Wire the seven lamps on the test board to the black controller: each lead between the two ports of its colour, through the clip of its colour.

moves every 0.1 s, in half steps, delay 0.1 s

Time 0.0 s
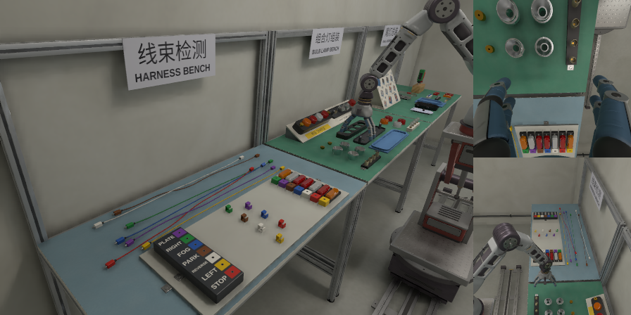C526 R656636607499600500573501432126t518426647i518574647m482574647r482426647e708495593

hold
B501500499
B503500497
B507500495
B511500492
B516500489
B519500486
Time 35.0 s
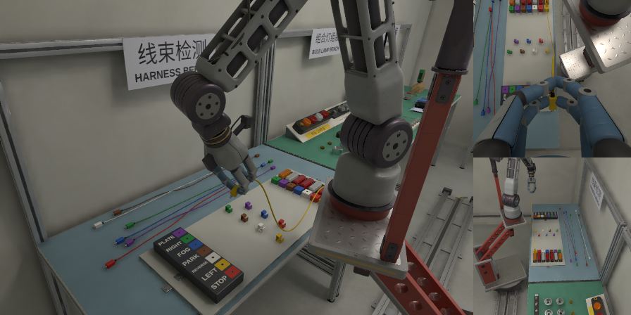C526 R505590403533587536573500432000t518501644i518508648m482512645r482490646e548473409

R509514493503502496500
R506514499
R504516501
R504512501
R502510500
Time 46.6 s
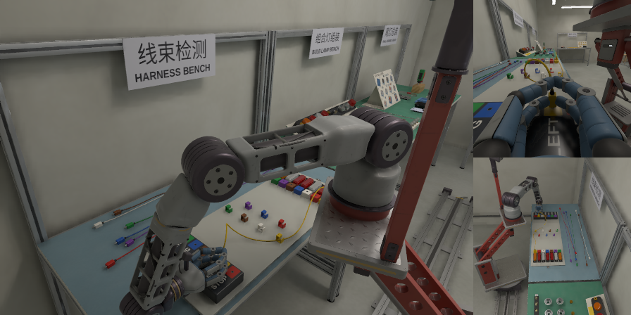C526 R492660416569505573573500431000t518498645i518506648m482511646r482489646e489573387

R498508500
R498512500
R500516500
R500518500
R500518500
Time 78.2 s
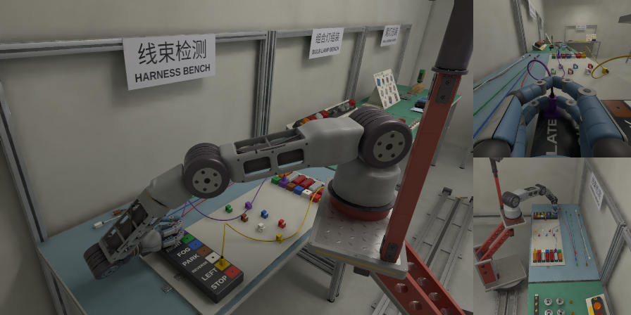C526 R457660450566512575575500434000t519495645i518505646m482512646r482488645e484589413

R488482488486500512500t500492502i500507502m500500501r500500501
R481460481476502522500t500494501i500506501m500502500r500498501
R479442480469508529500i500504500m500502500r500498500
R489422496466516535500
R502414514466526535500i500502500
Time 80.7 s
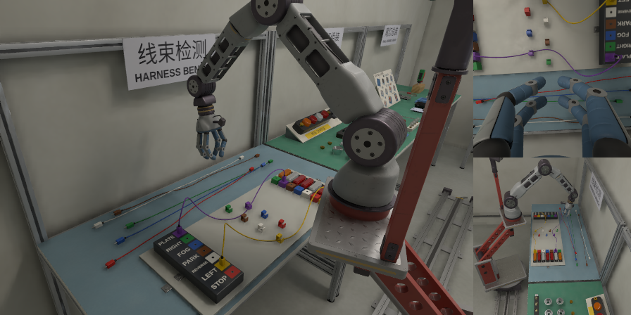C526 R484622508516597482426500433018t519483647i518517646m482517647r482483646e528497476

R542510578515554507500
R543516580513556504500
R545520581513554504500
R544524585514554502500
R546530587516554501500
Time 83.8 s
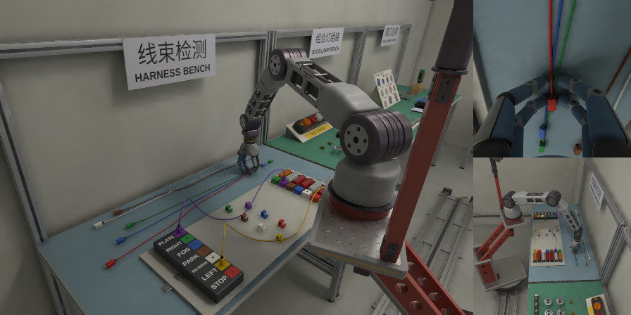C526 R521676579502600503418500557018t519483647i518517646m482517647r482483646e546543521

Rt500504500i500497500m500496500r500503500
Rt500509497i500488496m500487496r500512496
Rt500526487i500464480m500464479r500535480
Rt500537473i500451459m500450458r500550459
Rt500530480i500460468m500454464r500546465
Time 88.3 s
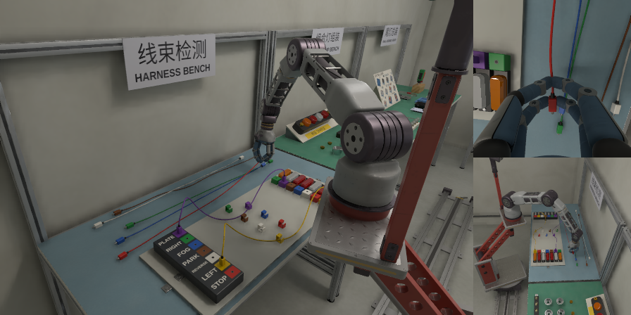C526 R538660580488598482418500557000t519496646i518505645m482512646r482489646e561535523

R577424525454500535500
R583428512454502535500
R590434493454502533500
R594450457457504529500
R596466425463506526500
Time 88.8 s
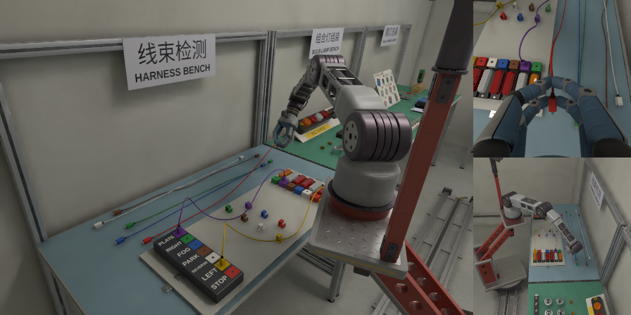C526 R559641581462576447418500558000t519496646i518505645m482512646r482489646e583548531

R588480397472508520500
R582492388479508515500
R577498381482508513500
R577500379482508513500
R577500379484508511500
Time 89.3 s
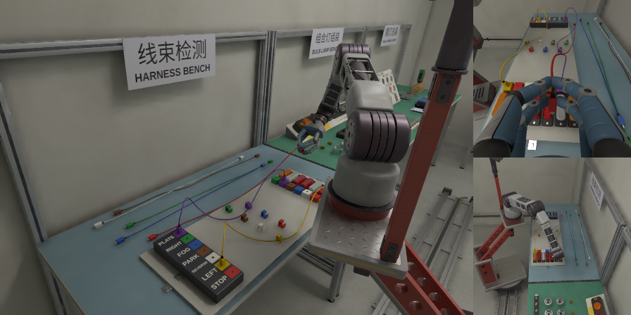C526 R580637554447556437423499564000t519496646i518505645m482512646r482489646e602538527

R573504381484506513500
R556528386476506520500
R532554396469504527500
R503572421467502529500
R482574448469500527500
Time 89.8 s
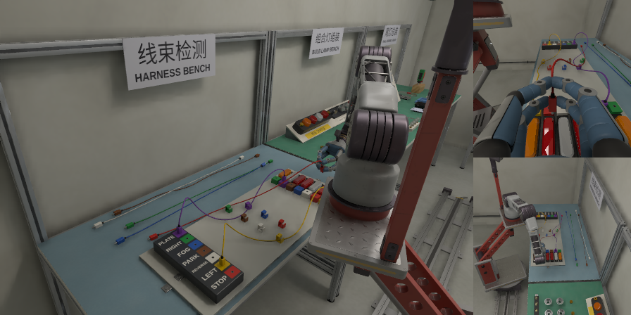C526 R594643526434531431427499569000t519496646i518505645m482512646r482489646e619539524

R476564472476498522500
R483550481481498515500
R488536488488500510500
R490530490490500509500
R493518495
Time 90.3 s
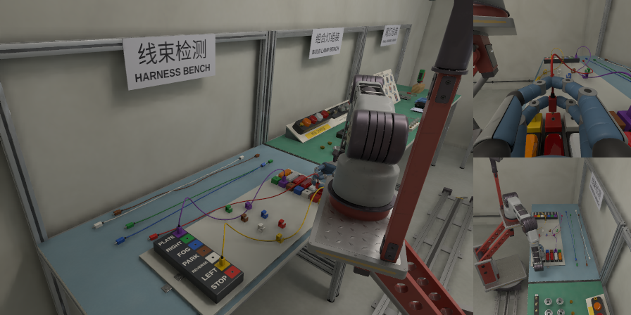C526 R589656519432508427427500569000t519496646i518505645m482512646r482489646e621565528

R496506497498500502500
hold
R500500500
hold
R502502500
R502506500
R502510500
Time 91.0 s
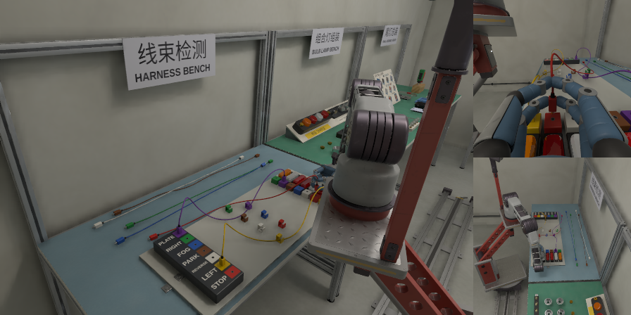C526 R589658519432505427427500568000t519496646i518505645m482512646r482489646e620568528

R500512500
R500510500
R498510500
R498512498
R496512497
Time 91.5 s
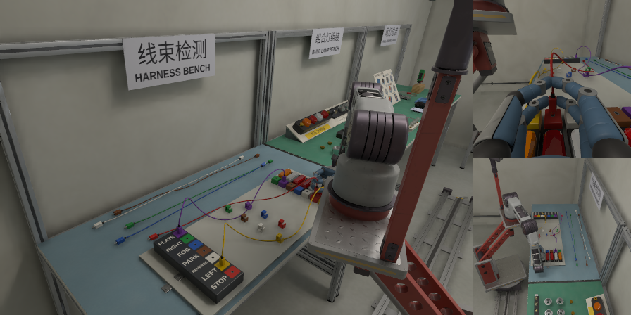C526 R589660519432505427427500568000t519496646i518505645m482512646r482489646e620571528

R498510498
R500508498
R504508499
R504510501
R504514501
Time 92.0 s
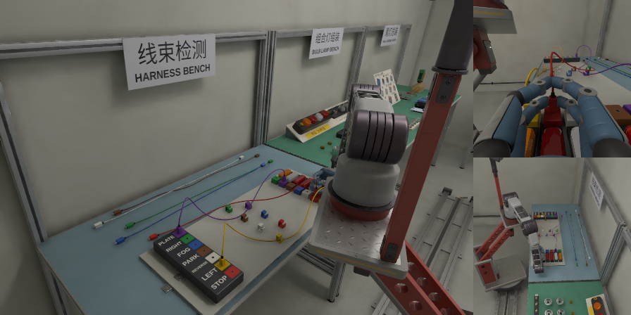C526 R589662519432505427427500568000t519496646i518505645m482512646r482490646e620573528

R502516500
R502518498
R502520498
hold
hold
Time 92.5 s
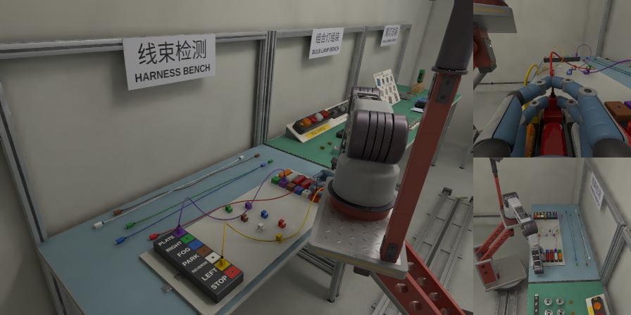C526 R589664519432504427427500568000t519496646i518505645m482512646r482490646e620575528

R500504498t500541464i500449446
R500500498t500533474i500456461m500452462r500546462
R500500498t500512491i500481487m500476487r500523487
R502498500t500492500i500506500m500500499r500499500
R507492505505500493500t500489501i500512502m500504501r500495501
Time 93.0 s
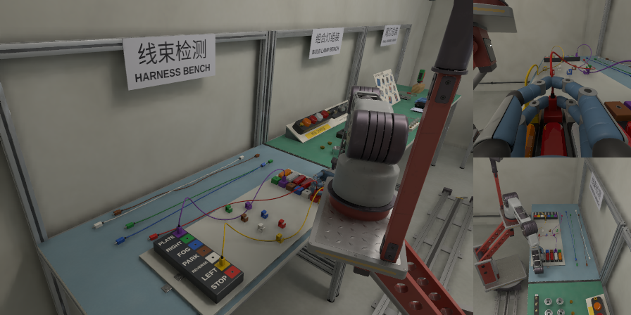C526 R589664519432505427427500568000t519495646i518505645m482512646r482489646e620575528

R512480512515500486500t500493502i500509503m500499501r500499501
R519458521524498478500t500494501i500510502m500501500r500497500
R516440525533494471500t500497500i500505500m500502500r500497500
R499420516538484468500
R480408501540476468500i500501500m500502500
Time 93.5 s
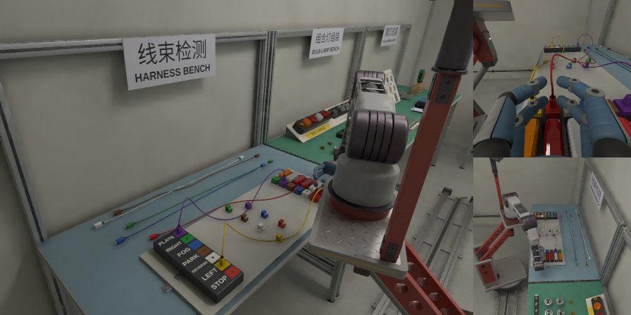C526 R592657523435526428426500567016t519484647i518516647m482515647r482485647e620556527

R465400490539472472500
R458398485539470474500
R450406481540466478500
R445416478540462482500
R439430476537458486500
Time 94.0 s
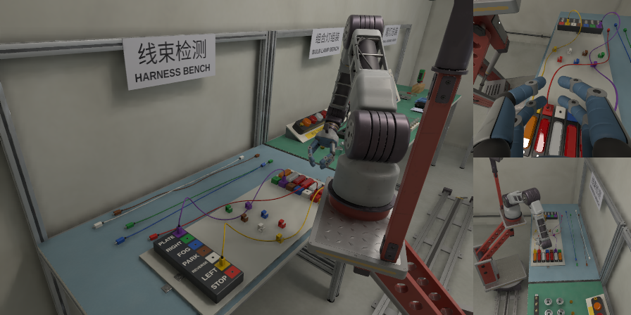C526 R584633521464564433412499547018t519483647i518517647m482517647r482483647e601512515

R430444472532456489500
R424458467529454495500
R419470466527450498500
R415484463524448500500
R411494463520448501500
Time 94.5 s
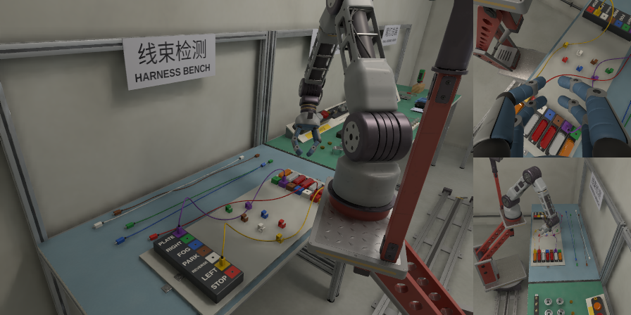C526 R567620513494584447400497507018t519483647i518517647m482517647r482483647e578489495

R409500462517448505500
R407504462515446507500
R407506460515446507500
R409508460515446509500
R409506460514446511500
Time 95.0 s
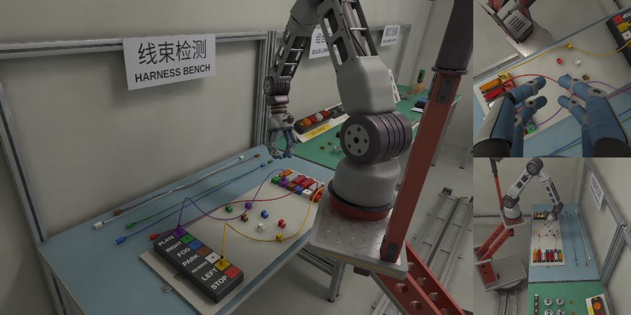C526 R544620504513592463409497460018t519483647i518517647m482517647r482483647e559483482

R409506462512448512500
R409506460510448512500
R409508460510446514500
R409508460509446516500
R411508463508446515500
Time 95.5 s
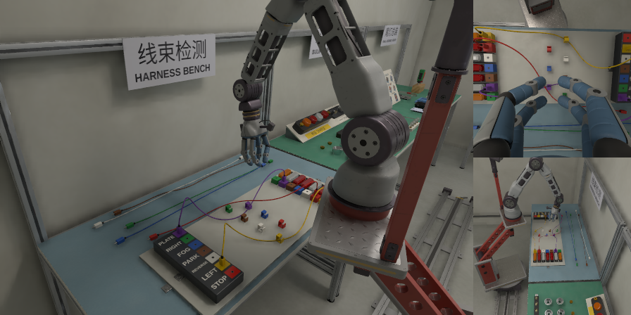C526 R520622494517597482439496421018t519483647i518517647m482517647r482483647e545482470

R409512462506446515500
R405516462503446517500
R401520459503446517500
R400526457501446516500
R394536456500446514500
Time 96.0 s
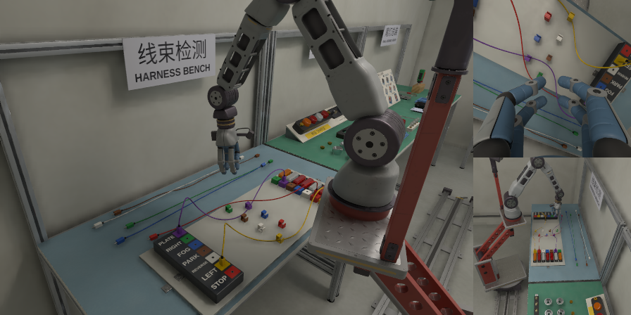C526 R496626484510599494484495401018t519483647i518517647m482517647r482483647e533485461

R390544457498446514500
R386554454498448512500
R388562455496452510500
R390572455497456508500
R394578458497460506500
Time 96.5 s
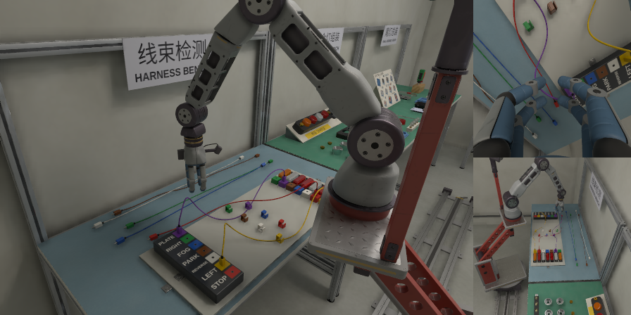C526 R467638472502600495531495405018t519483647i518517647m482517647r482483647e515498456

R400580459499464506500
R411576465499468504500
R434564473497476504500
R454556482498484502500
R473550489500492502500
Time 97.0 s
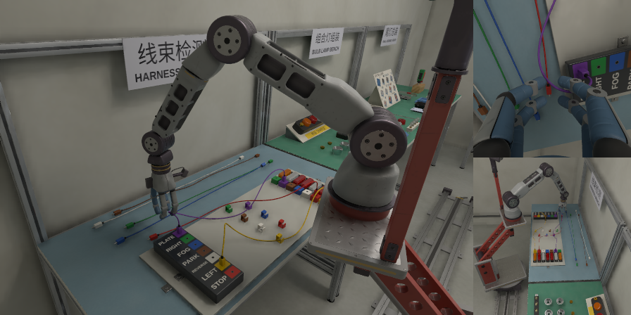C526 R443657462501600494559494419018t519483647i518517647m482517647r482483647e497519451

R483546495500494502500
R492540499
R496534499
R498522500
R500508500
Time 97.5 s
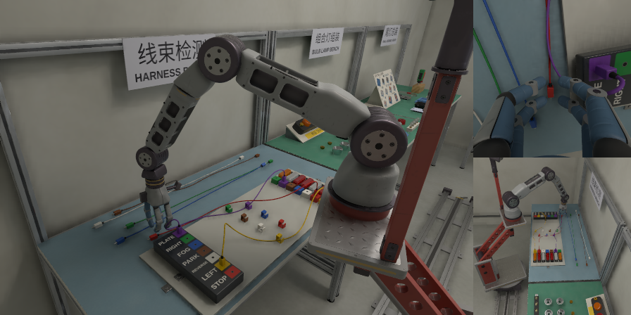C526 R439668461501600493563494422018t519483647i518517647m482517647r482483647e492530451

hold
hold
R500516500i500500499
R500532500
R502538500
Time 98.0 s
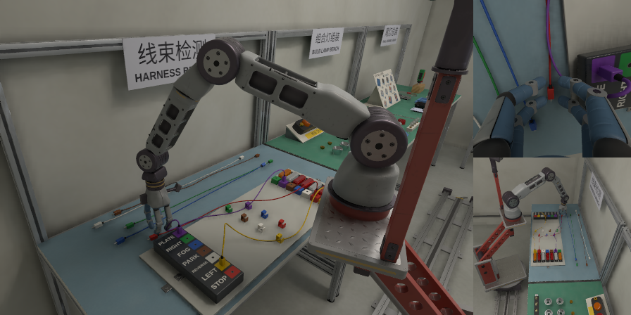C526 R439670461501600493563494422018t519483647i518517647m482517647r482483647e492531451

R502532500t500502500i500499500m500497500r500502500
R500522500t500505500i500496501m500494500r500506500
R500514500t500505500
Rt500504500i500496500m500494499r500506499
Rt500505500i500494500m500499499r500501499
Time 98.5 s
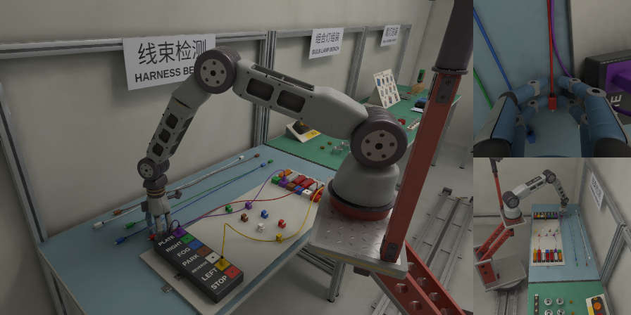C526 R438676461501600494563495422012t519487647i518515647m482514647r482486647e490537452

R502506498500500500500
Rt500504500i500495500
Rt500504501i500494500
Rt500504500i500494500
Rt500505500i500494500
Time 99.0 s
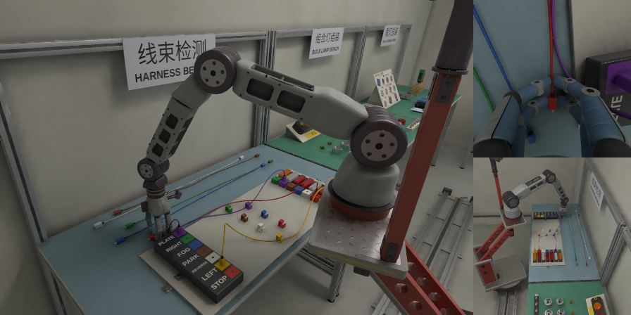C526 R438677461500600494563495422000t519492647i518508647m482514647r482486647e490537452

Rt500506500i500493499r500501500
Rt500507499
Rt500510495i500484492m500488495r500512495
Rt500528482i500460472m500463478r500537478
Rt500540467i500446447m500448456r500552456
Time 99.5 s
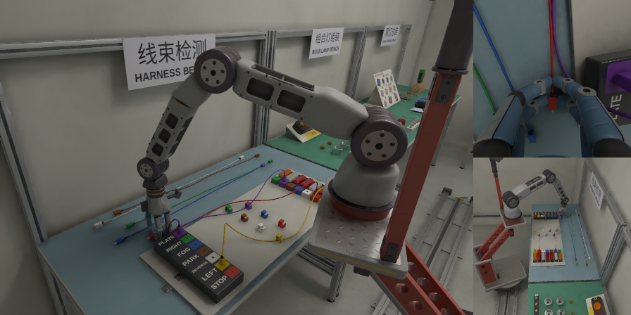C526 R438676461501600494563495422000t519494648i518507649m482513646r482487647e490536452

Rt500542463i500445439m500446448r500554448
hold
Rm500447449r500553449
R504490501
R508474501500500500500
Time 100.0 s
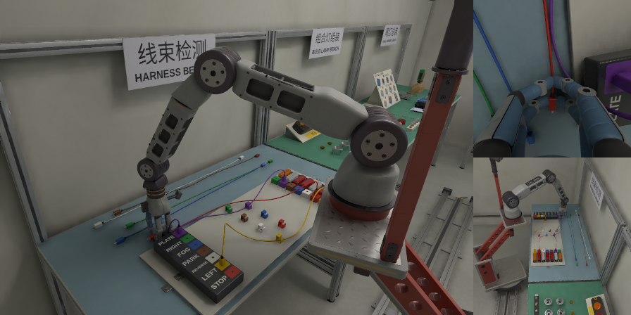C526 R439677461501600494563495422000t519497646i518505647m482511645r482489646e490537452

R512454498
R519442493502498498500
R525426484505498497500
R533416475505498495500
R540404466507498493500t499539466
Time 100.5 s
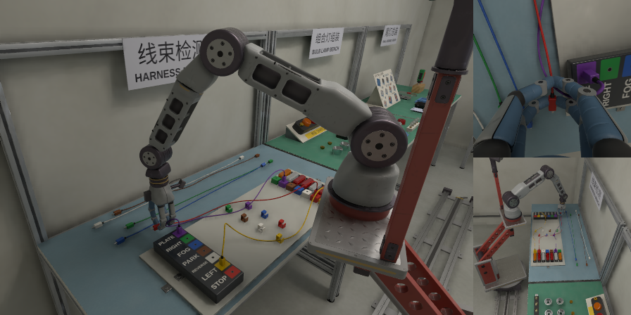C526 R444662459502600496563496423000t519498645i518506647m482511645r482489646e494525450

R547398461510498491500
R553394452510498491500
R556392447510496490500
R559392441510496488500
R559392439512496488500
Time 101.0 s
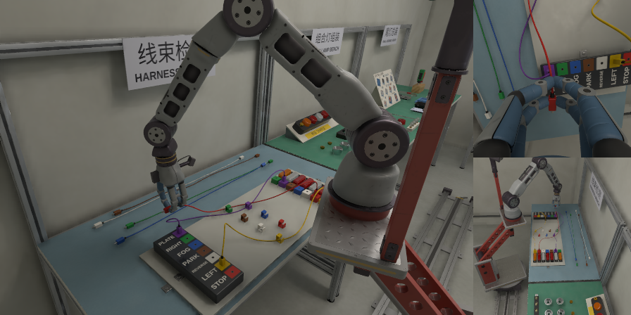C526 R457636447509600504565498424000t519498645i518506647m482511645r482489646e507501438

R559396437512496488500
R559398437512496488500
R561404437512496488500
R564408436513496486500
R564418434513494486500
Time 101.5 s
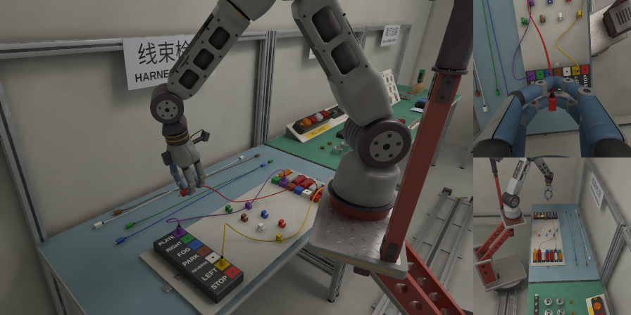C526 R473609431518597516567500426000t519498645i518506647m482511645r482489646e526483425

R564426432513494484500
R564436434515496484500
R562446435515496484500
R557458441513496486500
R552468446510496488500
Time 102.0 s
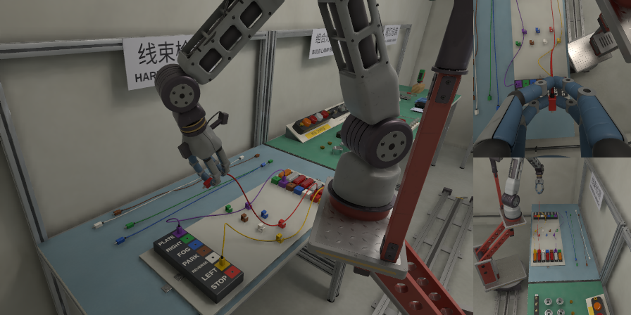C526 R490592415528591529571501429000t519498645i518506647m482511645r482489646e541475416

R546480457510496490500
R539490464508496489500
R529498474505498493500
R519506483505500495500
R515510492503500496500
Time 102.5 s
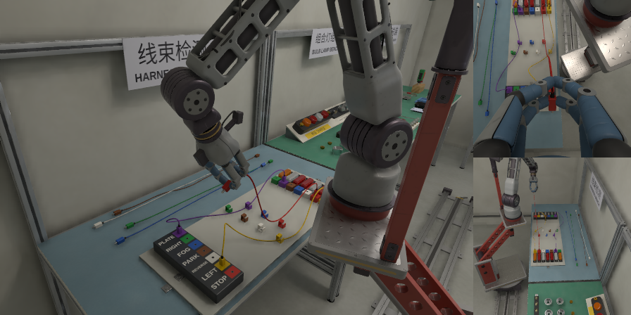C526 R500589406534587537573501431000t519498645i518506647m482511645r482489646e546473410

R509516495
R506514499
R504514501
R504512503
R502510500
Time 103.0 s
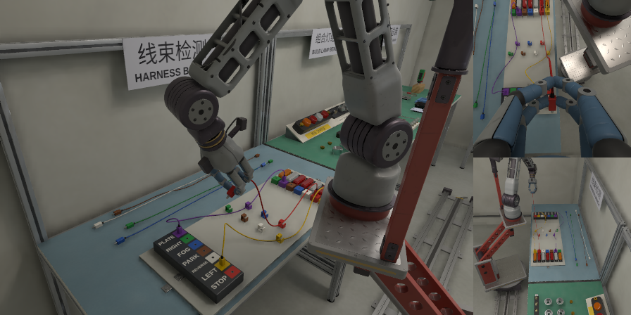C526 R503592405535586537573500431000t519498645i518506647m482511645r482489646e544474408

R502508500
hold
R500502502
hold
hold
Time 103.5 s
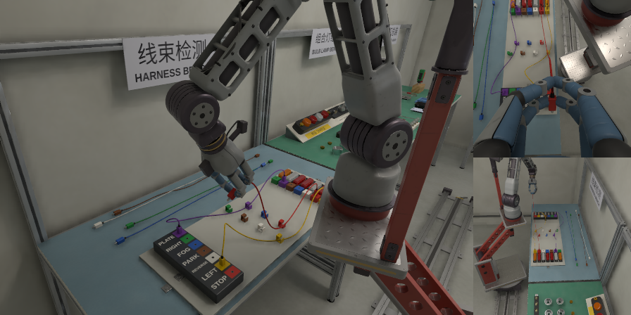C526 R503593405535586537573500431000t519498645i518506647m482511645r482489646e544475408

hold
hold
hold
hold
hold
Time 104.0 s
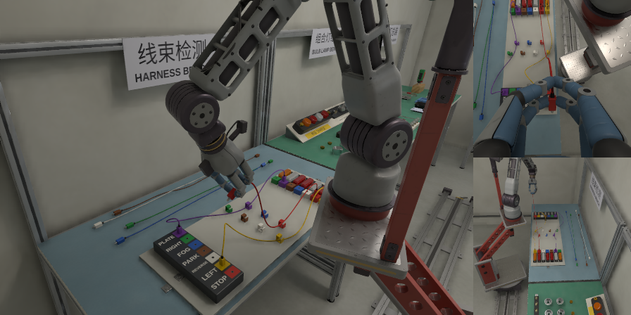C526 R503593405535586537573500431000t519498645i518506647m482511645r482489646e544475408

hold
hold
hold
hold
R498506502
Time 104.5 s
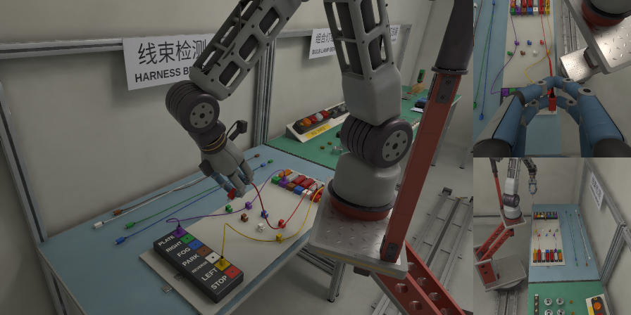C526 R503593405535586537573500431000t519498645i518506647m482511645r482489646e544475408

R495512503
R495514503
R495514503
R495512505
R493512507
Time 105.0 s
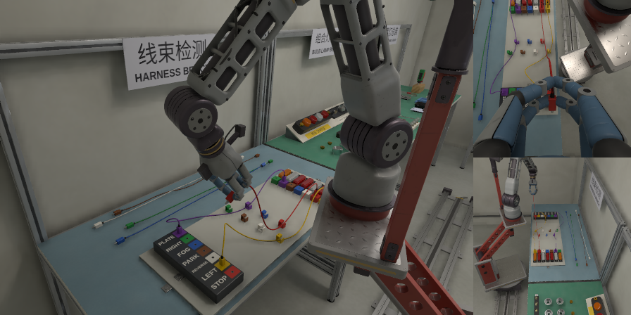C526 R502596406535586537573500431000t519498645i518506647m482511645r482489646e542476408

R490510509
R486510508
R486506510
R486506512
R486506512
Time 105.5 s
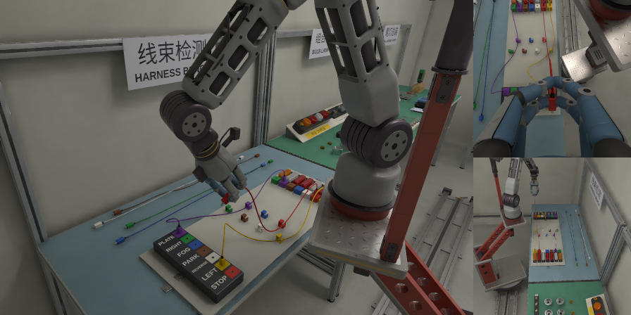C526 R499599408535586537573500431000t519498645i518506647m482511645r482489646e539477408

R486506512
R488504512
R488504512
R486506510
R486506510
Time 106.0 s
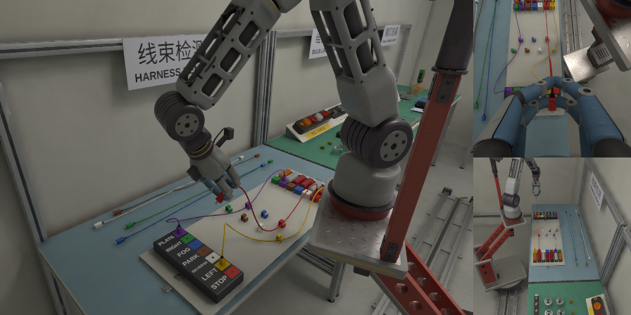C526 R495600411535586537573500431000t519498645i518506647m482511645r482489646e536478409

R488510510
R490514510
R493520507
R493524505
R493534505502500498500
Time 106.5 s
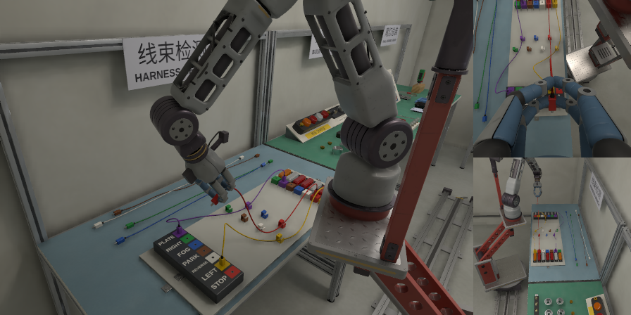C526 R493604413535586537573500431000t519498645i518506647m482511645r482489646e532480409

R493542503
R497550495507500493500
R500554488515500486500
R500568476524498476500
R504580466534498469500
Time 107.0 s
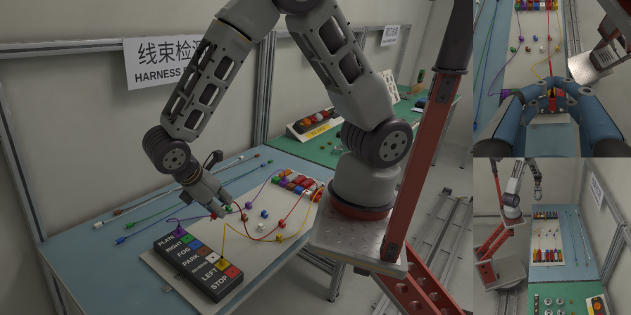C526 R492616413541580544573500431000t519498645i518506647m482511645r482489646e522489405

R505590460539500464500
R508590463541500462500
R513590474541500462500
R517588485541500462500
R518580503539500464500
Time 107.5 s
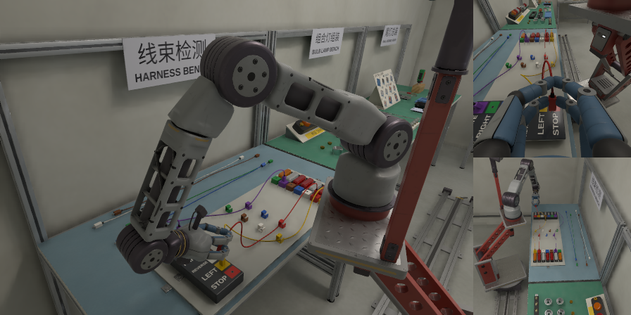C526 R495637405562543566573500432000t519498645i518506647m482511645r482489646e500525386

R520568514534500467500
R519554517526500476500
R516544515519500481500
R510536512513500486500
R508530512510500490500
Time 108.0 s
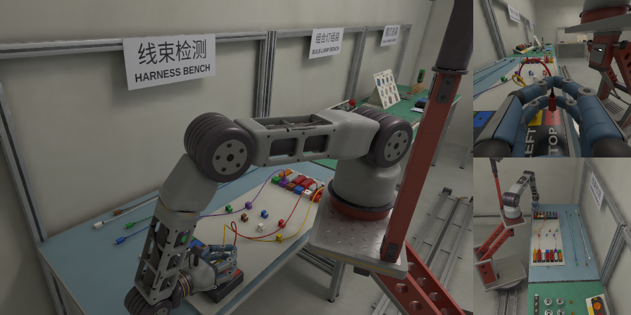C526 R499652408568510572573500431000t519498645i518506647m482511645r482489646e493558380

R505516507
R502506502
hold
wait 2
R500502500
R502508498
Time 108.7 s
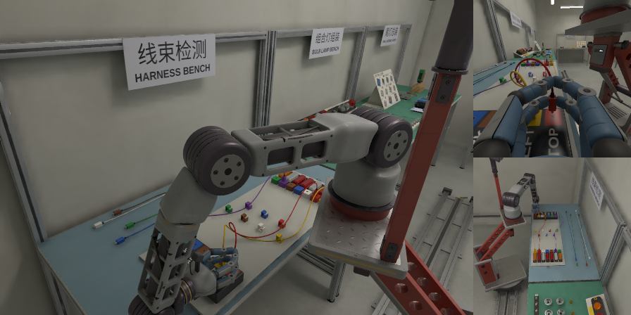C526 R500654409569505573573500431000t519498645i518506647m482511645r482489646e492565381

R502512498
R502512500
R502510502
R504510503
R502510502
